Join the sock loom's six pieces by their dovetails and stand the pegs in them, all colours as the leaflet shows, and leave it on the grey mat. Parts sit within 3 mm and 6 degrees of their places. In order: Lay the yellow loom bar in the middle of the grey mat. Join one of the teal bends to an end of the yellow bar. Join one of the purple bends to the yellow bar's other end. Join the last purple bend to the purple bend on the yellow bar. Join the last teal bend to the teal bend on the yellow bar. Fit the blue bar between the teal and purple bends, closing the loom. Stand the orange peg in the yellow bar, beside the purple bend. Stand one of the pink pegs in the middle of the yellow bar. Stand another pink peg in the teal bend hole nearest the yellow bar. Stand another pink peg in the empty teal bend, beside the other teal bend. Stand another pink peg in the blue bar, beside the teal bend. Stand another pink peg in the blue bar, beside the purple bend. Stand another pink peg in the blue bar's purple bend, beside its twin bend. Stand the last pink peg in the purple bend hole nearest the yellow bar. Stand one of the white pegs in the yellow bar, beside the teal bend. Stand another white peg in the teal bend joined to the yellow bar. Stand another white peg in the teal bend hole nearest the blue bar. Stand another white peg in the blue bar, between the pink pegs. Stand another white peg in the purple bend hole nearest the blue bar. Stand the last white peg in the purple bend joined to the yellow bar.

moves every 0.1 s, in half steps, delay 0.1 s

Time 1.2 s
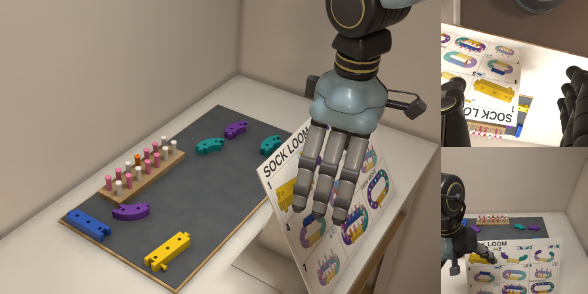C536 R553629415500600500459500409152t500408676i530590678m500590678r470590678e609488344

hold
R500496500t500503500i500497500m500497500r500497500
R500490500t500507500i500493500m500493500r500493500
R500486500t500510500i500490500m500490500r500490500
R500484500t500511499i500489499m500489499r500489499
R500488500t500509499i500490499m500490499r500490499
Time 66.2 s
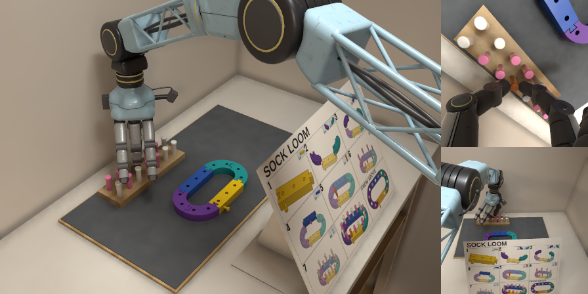C536 R459687500503599487517487402012t500481676i530624657m500516678r470624657e530572432

R500492500i500493506r500492506
R500480500t500511496i500492506r500492506
R500456500i500492506m500485494r500492506
R503434499i500492506r500492505
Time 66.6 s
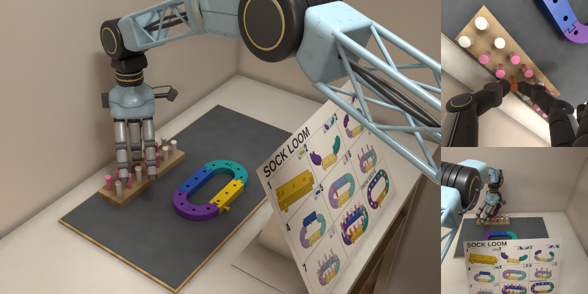C536 R459684500502599487517487402009t500482675i530616664m500514677r470615664e531569431

R514426493500502500500i500492505r500492505
R527436485500506500500i500492505r500492505
R550460471500512500500i500492505r500492505
R570482459498516499500i500492505r500492505
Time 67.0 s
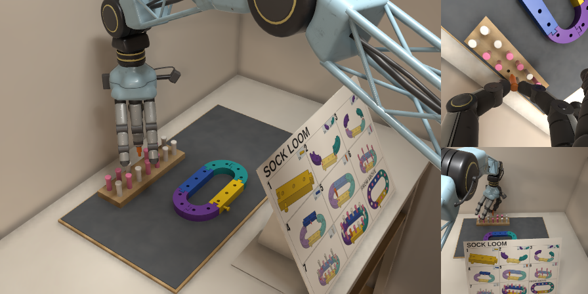C536 R462671498502599488514488402009t500482675i530606671m500514677r470606671e535554429

R587494449497520501500t500510496i500493504r500491504
R600498443498522499500e550400472
R609500438498524499500e549404468
R613504433498526499500e551412469
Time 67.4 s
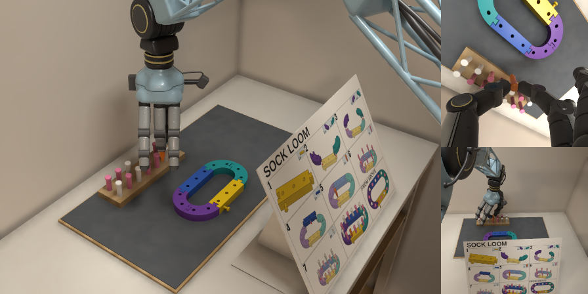C536 R481670487500599488500488401009t500482675i530599675m500514677r470596675e545534424

R611518437498526499500e549430474
R605540443498524499500
R581550453498518499500
R550542471499512497500
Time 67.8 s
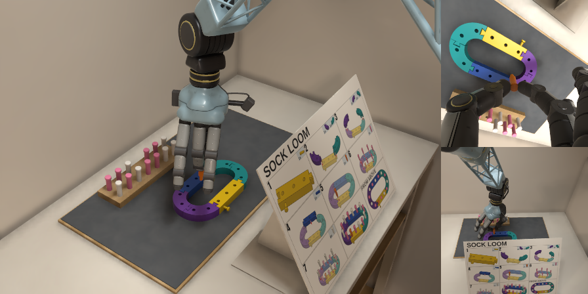C536 R502675475497599488482487402009t500482675i530598675m500514677r470595675e554523420

R523522485
R507510494
hold
hold
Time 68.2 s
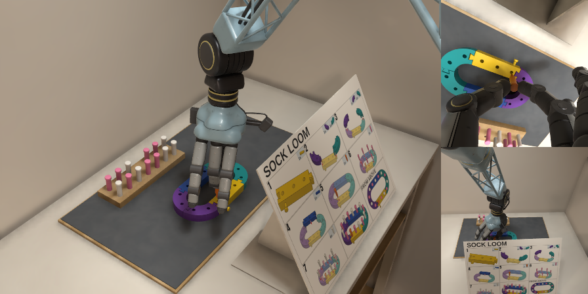C536 R507680472497599488479487403009t500482675i530598675m500514677r470595675e554523421

hold
R502502501
R506506500
R504508500502500501500
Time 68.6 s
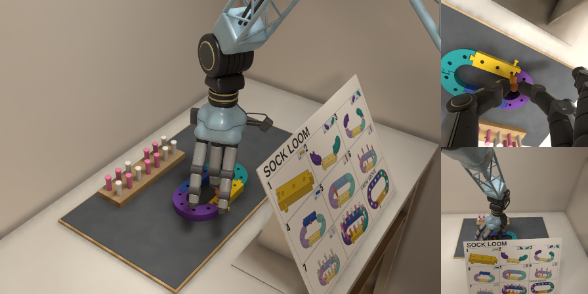C536 R508680472498599487479487403009t500482675i530598675m500514677r470595675e554523421

R501508498
R498508499
R497508501
R497510501
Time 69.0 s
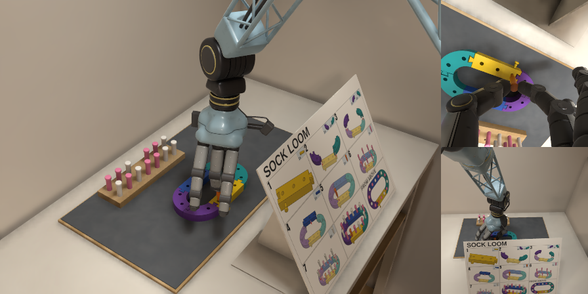C536 R507682472497599488479488403009t500482675i530598675m500514677r470595675e554524421

R498510499
hold
R500508500
hold
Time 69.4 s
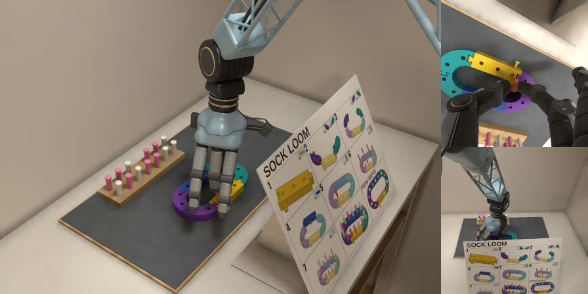C536 R507683472497599488479488403009t500483675i530598675m500515677r470595675e554525422

hold
R503500499
R503494499
R498490499
R496486500
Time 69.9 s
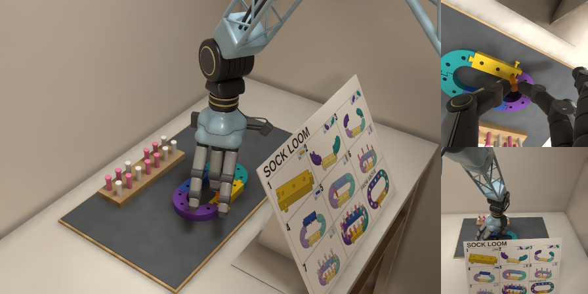C536 R507682472497599488479488403009t500482675i530598675m500515677r470595675e554524421

R496488500
hold
hold
hold
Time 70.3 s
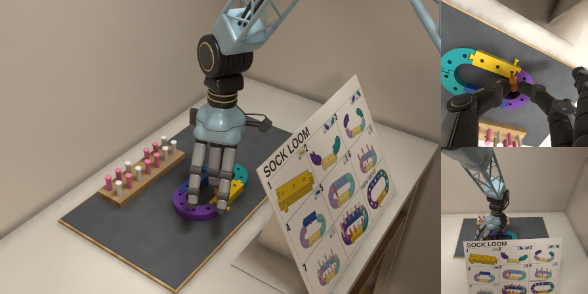C536 R507680472497599488479488403009t500482675i530598675m500515677r470595675e554523421

R504502500
R510504497
R507506498
R503506499
R498506499
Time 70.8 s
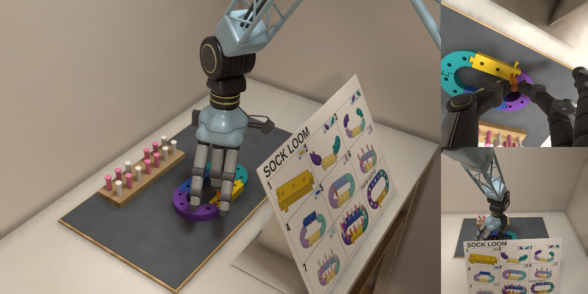C536 R508681472497599488479488403009t500482675i530598675m500515677r470595675e555523421

R498508499
R497510501
R497512501
R498508499
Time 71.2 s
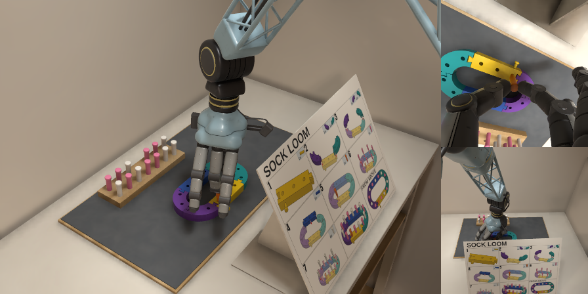C536 R507683472497599488479488403009t500482675i530598675m500515677r470595675e554525422

hold
hold
hold
R502506501
R502512501t500507497i500499500m500488495r500499501
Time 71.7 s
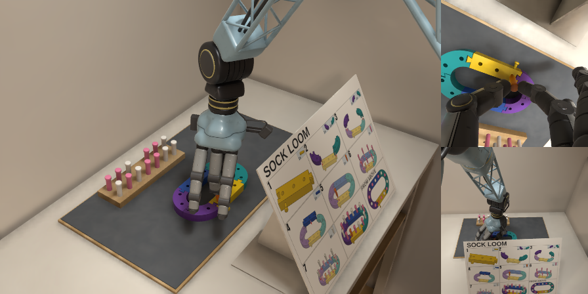C536 R507684472497599488479488403009t500482675i530598675m500515677r470595675e554525422

R502514501t500502499m500496499r500500501
R500508500t500499500i500501500m500501500r500500499
Ri500501500r500500499
R500502500t500499500m500501500
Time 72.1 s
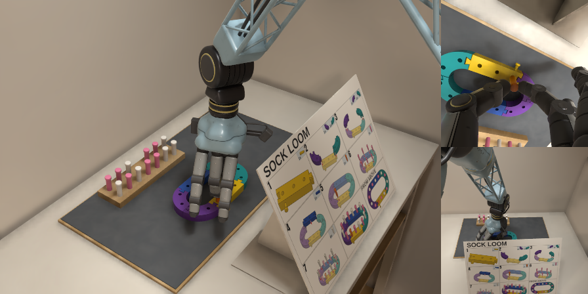C536 R507686472497599488479488403012t500481675i530599675m500516678r470595676e553526423

Rt500499500r500501500
R500500500t500497500i500501499m500503500r500502499
R500490500t500497500
R496478500
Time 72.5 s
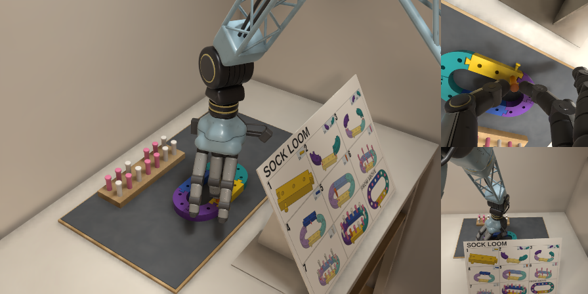C536 R507686472497599488479488403015t500479675i530599675m500518678r470596675e554526423

R476464506500496500500i500512493m500502500r500513493e493490486
R450460512500490500500i500516490r500516491e482498486
R416470521498484499500i500516490r500522487e465522497
R389488529498478499500i500515489m500501500r500516490e450548506
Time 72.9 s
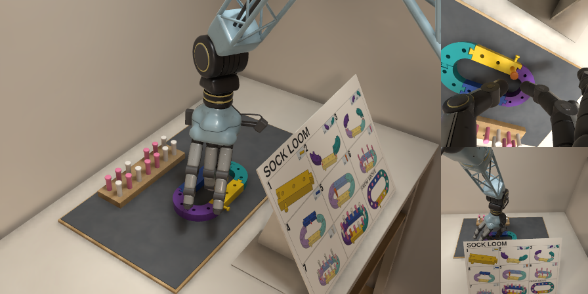C536 R501679473498599488483488402019t500478675i530611668m500520678r470609668e550526421

R373498533500476500500i500510492r500512492e439568512
R368502534500476500500t500499500i500507494r500506495e437578512
R371500533500476500500e437586512
R373500532502476501500i500502498r500502498e438592510
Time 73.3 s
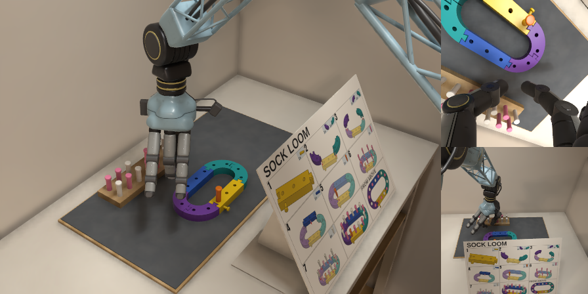C536 R476678480500599487500487401020t500477675i530623659m500521678r470623659e538542424

R383504529502476501500r500503497e441596507
R399506527501480503500i500501499e448596507
R430514519501486503500
R461518512
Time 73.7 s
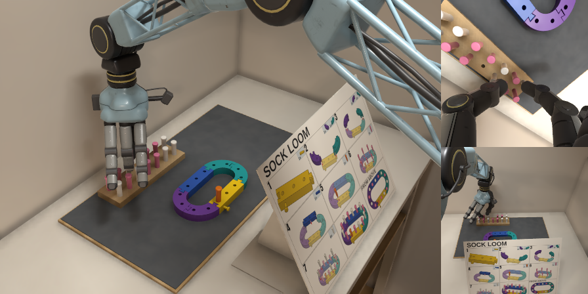C536 R453679486502599486515486402021t500477675i530624657m500521678r470622659e527561425

R483514504502498501500
R496506500
hold
hold
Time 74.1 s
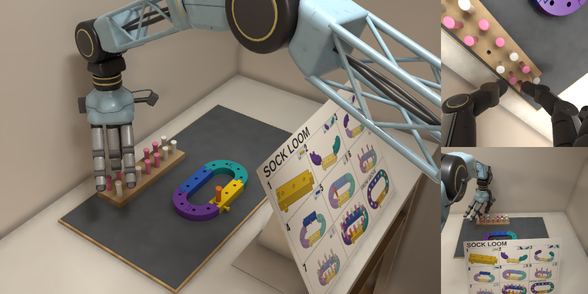C536 R450681487503599487517487402021t500477675i530625657m500521678r470622659e526564425

hold
R500508500
R502516501
R502522501
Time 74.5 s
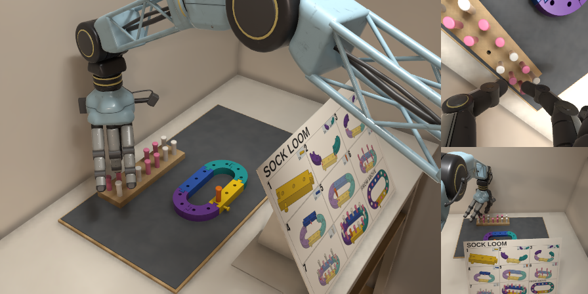C536 R450682487502599487517487402021t500477675i530625657m500521678r470622659e526565425

R500522500t500501500m500499500r500503498
R500518500t500504500m500495500
R500512500
R500506500m500495500
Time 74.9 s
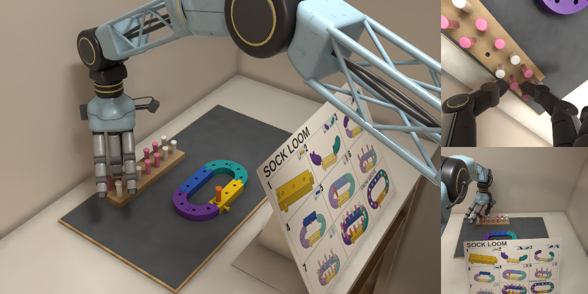C536 R450686487502599487517487402017t500478675i530625657m500519678r470624658e525567426

Rt500504500m500497500
Rt500502500i500499501m500496499r500500501
R500498500t500505498i500494505m500490496r500494505
R500492500t500509496i500493506m500483493r500493506
